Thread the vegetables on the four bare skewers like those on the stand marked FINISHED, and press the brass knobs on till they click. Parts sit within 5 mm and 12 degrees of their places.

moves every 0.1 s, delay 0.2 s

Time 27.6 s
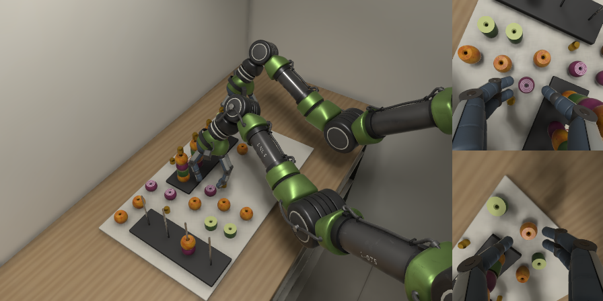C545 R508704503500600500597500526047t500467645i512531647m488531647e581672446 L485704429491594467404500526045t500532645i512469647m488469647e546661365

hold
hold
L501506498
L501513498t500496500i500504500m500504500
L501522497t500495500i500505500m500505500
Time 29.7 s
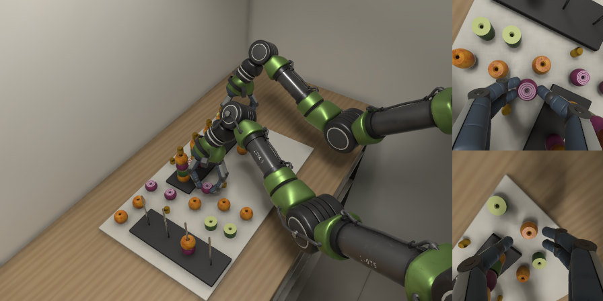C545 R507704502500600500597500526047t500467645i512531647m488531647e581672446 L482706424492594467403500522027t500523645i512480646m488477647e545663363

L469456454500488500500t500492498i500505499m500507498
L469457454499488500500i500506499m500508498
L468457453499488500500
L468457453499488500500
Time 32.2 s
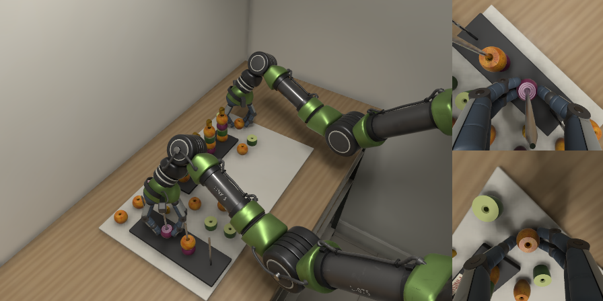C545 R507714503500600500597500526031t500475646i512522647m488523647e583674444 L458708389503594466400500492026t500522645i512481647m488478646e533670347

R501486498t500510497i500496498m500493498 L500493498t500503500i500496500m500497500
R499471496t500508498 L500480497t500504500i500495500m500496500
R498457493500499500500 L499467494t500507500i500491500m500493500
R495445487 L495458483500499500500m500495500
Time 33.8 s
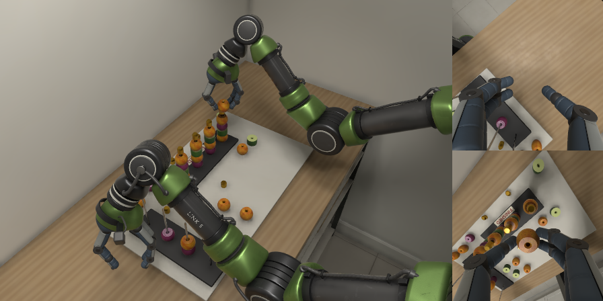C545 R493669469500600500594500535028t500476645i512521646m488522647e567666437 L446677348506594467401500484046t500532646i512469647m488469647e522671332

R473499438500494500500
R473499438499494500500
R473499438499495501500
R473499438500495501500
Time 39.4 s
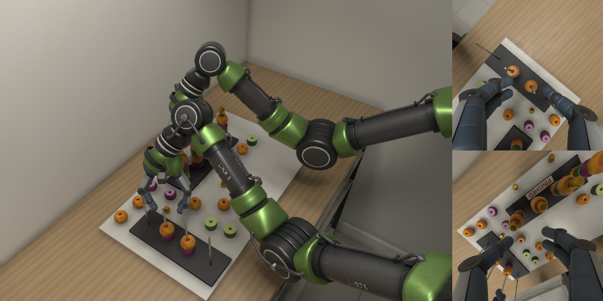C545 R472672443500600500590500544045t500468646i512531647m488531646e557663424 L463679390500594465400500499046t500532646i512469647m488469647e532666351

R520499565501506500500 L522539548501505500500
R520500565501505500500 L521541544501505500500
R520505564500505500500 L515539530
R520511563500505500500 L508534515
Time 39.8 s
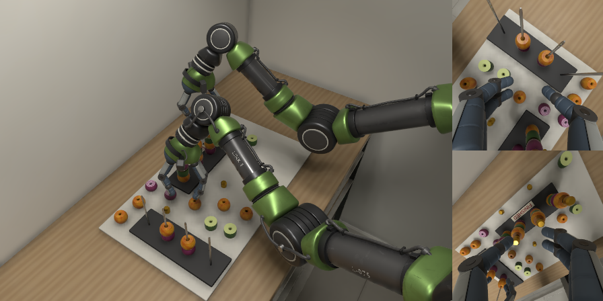C545 R479671466500600500592500538045t500468646i512531647m488531646e560660436 L470691408498594465400500506046t500532646i512469647m488469647e537663358

R519521559500505500500 L503523504
R517531554501505500500
R516539550501504500500
R515545547501504500500
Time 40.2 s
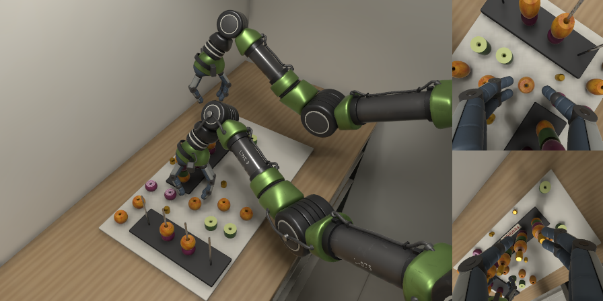C545 R484673486500600499594500533045t500468646i512531647m488531646e563656446 L474702416497594465400500509046t500532646i512469647m488469647e539661361

R514549544501504500500
R513550539
R509546526501502501500
R505537512
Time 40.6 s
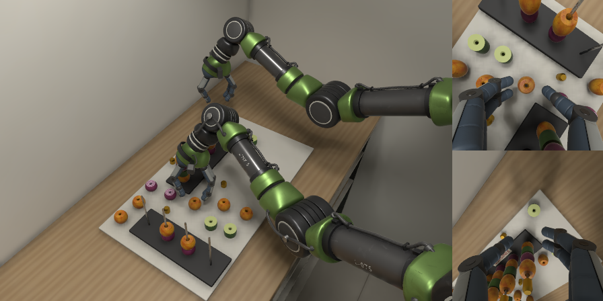C545 R489687504500600500596500528045t500468646i512531647m488531646e568654453 L474704417497594466400500509046t500532646i512469647m488469647e539662361

R502523501
R501510498
hold
L501499498
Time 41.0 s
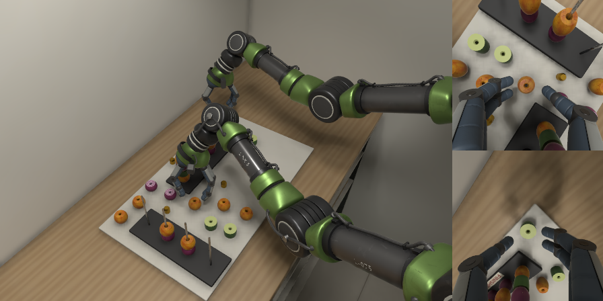C545 R491704513500600500597500526045t500468646i512531647m488531646e569653456 L474704417497594466400500509046t500532646i512469647m488469647e539662361

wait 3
L500499498
R500498497 L500499497
hold
R500498497 L500499497
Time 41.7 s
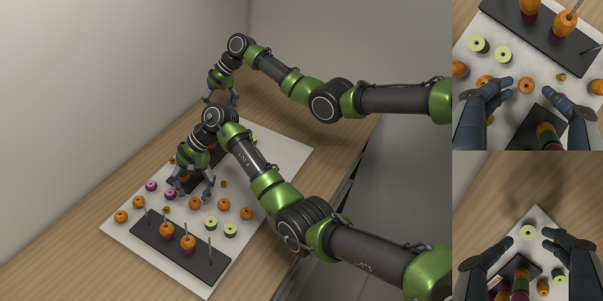C545 R491705513500600500597500526045t500468646i512531647m488531646e570654455 L474704416497594466400500509046t500532646i512469647m488469647e539662361

hold
hold
hold
L501506499
L501513499
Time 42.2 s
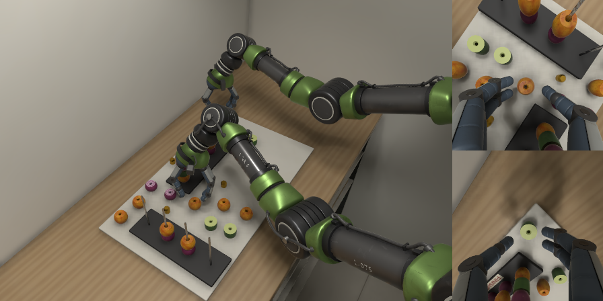C545 R491704513500600500597500526045t500468646i512531647m488531646e569654455 L474704416497594466400500509046t500532646i512469647m488469647e539662361

L501522499
L501525499t500496500i500505500m500505500
L501521498t500495500m500506500
L500513498t500495500i500506500
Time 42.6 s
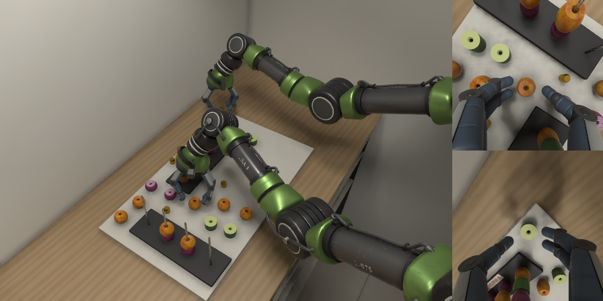C545 R491704513500600500597500526045t500468646i512531647m488531646e569654455 L474709416497594466400500509046t500532646i512469647m488469647e539662360

L500505498t500495500i500506500m500506500
Lt500495500i500506500m500506500
Lt500495500i500506500m500506500
Lt500499500i500506500m500501500
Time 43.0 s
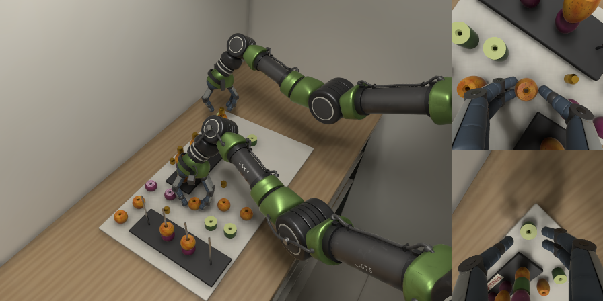C545 R491704513500600500597500526045t500468646i512531647m488531646e569654455 L474714416497594466400500509033t500526646i512476647m488476647e540663360

Lt500496499i500502499m500503499
L501499499t500493498i500504498m500505498
L501495499t500491497i500505498m500506498
L500488498t500493498i500504499
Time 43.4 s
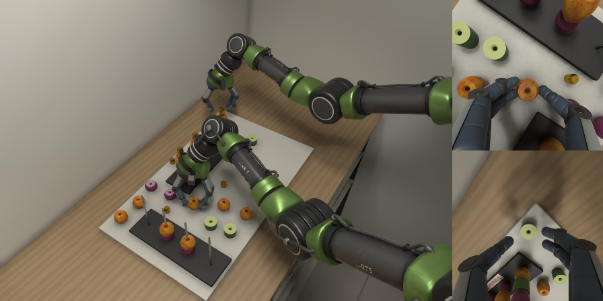C545 R491704513500600500597500526045t500468646i512531647m488531646e569654455 L474714416497594466400500509030t500525646i512478647m488477647e540663360

L493476495500499501500
L486467490500498501500
L476459485500496500500i500505498
L470456482500495500500
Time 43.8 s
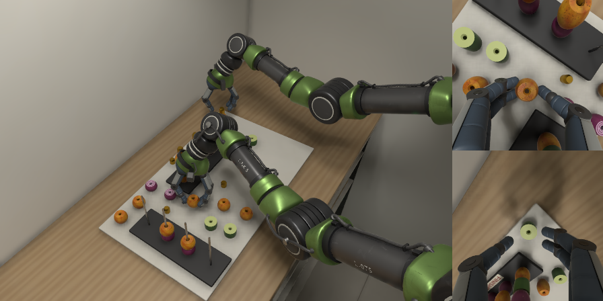C545 R491704513500600500597500526045t500468646i512531647m488531646e569654455 L472709415497594466400500508029t500524645i512478647m488477647e539663360

L466454480500494500500
L465454479500494500500
L465454479500494500500t500493498m500506498
L465455479500495500500
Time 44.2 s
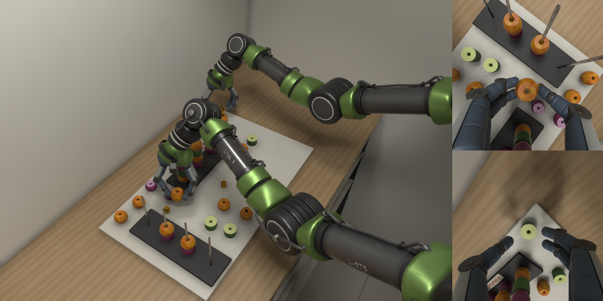C545 R491704513500600500597500526045t500468646i512531647m488531646e569654455 L462695410499594466400500502029t500524645i512478646m488477647e533658360

L464456479499495500500
L465459478499494500500i500506499m500507498
L472474482500495500500
L481489487t500492498
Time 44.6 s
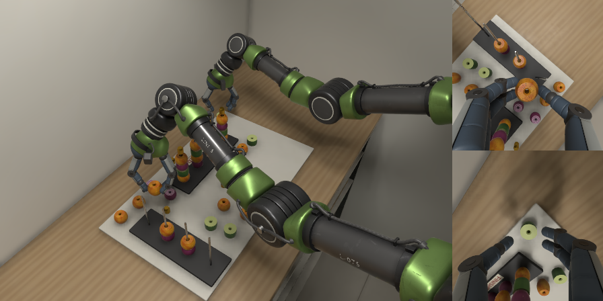C545 R491704513500600500597500526045t500468646i512531647m488531646e569654455 L450680403502594466400500496029t500524645i512478646m488477647e524649360

L490500492
L497501496500499501500i500506498
hold
hold
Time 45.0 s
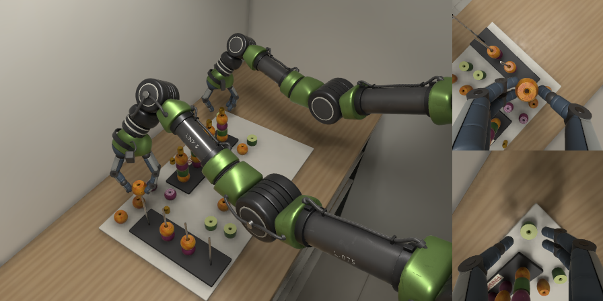C545 R491704513500600500597500526045t500468646i512531647m488531646e569654455 L443675399503594466400500492029t500524645i512478647m488477647e519643359

L501499498
R501500498 L501500498
R501506498 L501503498
R501513498t500504500i500496500m500496500 L501508498
R501521498t500505500i500495500 L502520498
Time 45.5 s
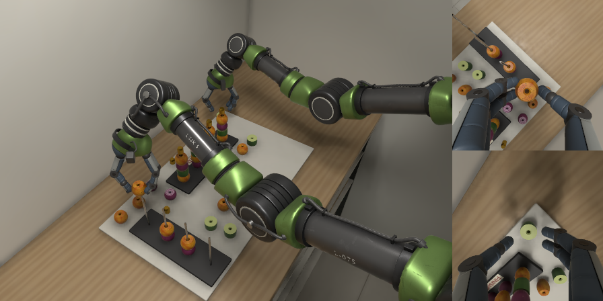C545 R491704513500600500597500526045t500468646i512531647m488531646e570654455 L443675399502594466400499491029t500524645i512478646m488477647e519643359

R501525498500501499500t500505500i500495500m500495500 L501532498
R501520498t500505500i500495500m500496500 L501545498
R501512498500500500500t500505500i500495500m500496500 L501552498
R501504498t500505500i500495500m500496500 L501557498
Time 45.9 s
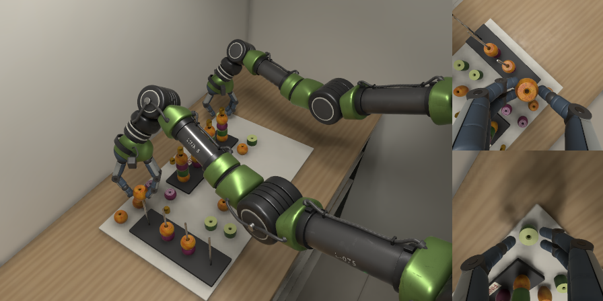C545 R491710513500600500597500526038t500472646i512527647m488528646e569654455 L443680399503594466400499491029t500524645i512478646m488477647e520645358

Rt500505500i500495500m500496500 L501557498
Rt500501500i500495500m500499500 L501548498
Rt500503499i500498499m500499500 L501536498t500494499i500505499m500506499
Rt500506498i500496499m500496499 L501521498t500498500i500502500m500502500
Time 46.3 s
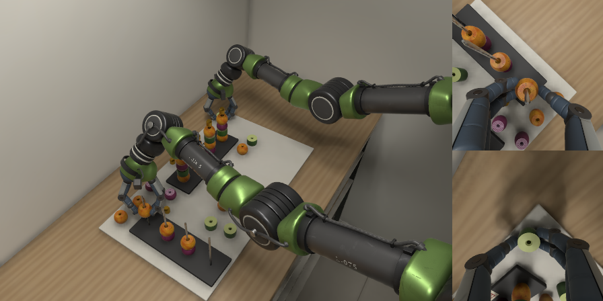C545 R491714513500600500597500526028t500477646i512522647m488524646e569653455 L443701399503594465400500491029t500524645i512478646m488477647e520647358

R501498498t500510497i500495498m500494498 L501510498t500501500i500499500m500499500
R501494498t500509497i500494498 L501501498t500502500i500498500m500498500
R501486497i500493498m500493498 L502493498t500503500i500497500m500497500
R499472493 L502479497t500504500i500496500m500496500
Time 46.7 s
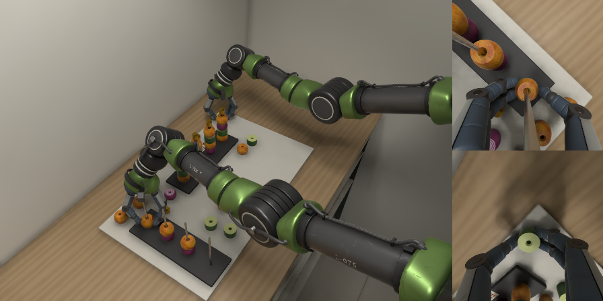C545 R491714513500600500597500526027t500478645i512521647m488523646e569653455 L443711399503594465400500491030t500525646i512477647m488477647e520646358

R498459487500499500500 L503464497501500500500t500506500i500493500m500494500
R495450477 L506449495503500500500
R493446469500498500500 L510439492505499500500
R490445463500497500500 L516436488507498501500
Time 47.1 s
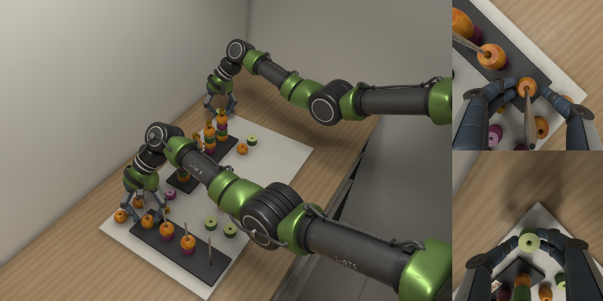C545 R491707511500600500597500526026t500479645i512521647m488523646e570655454 L443705399502594466400499491039t500529646i512473647m488472647e521648357

R490445461500497499500 L521438485510498501500t500501500
R489448458500496499500 L529448480514497502500
R489451456500496500500 L536460475518496502500
R487459450500496500500 L541475472520495502500
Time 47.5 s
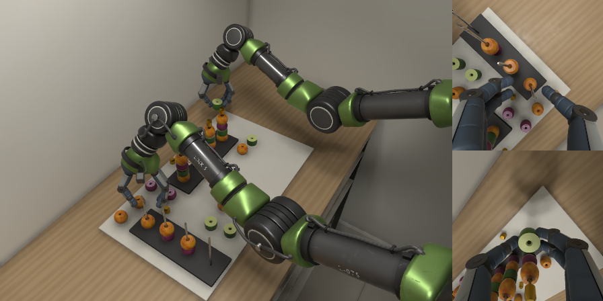C545 R488689500500600500596500529026t500479645i512521647m488523646e567657450 L448685396501596474401499490046t500532646i512469647m488469647e523656354

R485469443500496500500 L544485471522495502500
R483481438499495500500 L545492471522495502500
R482489436499495500500 L545495470522495502500
R482494436500495500500 L544496471522495502500
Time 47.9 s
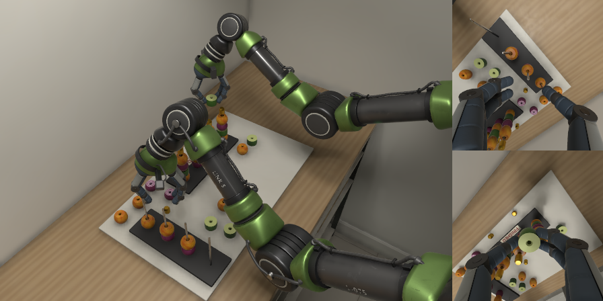C545 R484674484500600501594500533026t500479645i512521647m488523646e563658444 L461674389498600496401498485046t500532646i512469647m488469647e530669345

R482497436500495499500 L543497472521495502500
R483499435500495499500 L535501478518496502500
R482499435499495500500 L525506484513497501500
R482499435500494500500 L514506491
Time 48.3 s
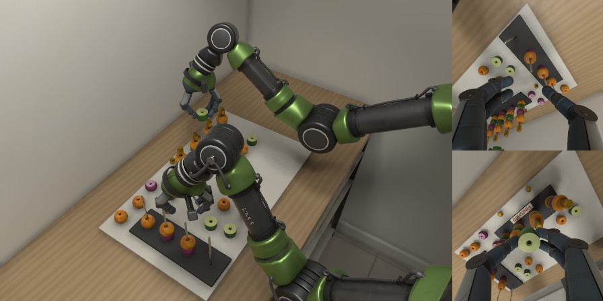C545 R478672462500600501592500539026t500479645i512521647m488523646e559661434 L476672380494597522402499479046t500532646i512469647m488469647e540682333

R482499436499494500500
R482499436500495500500
R483499436500495500500
R483498435500495501500
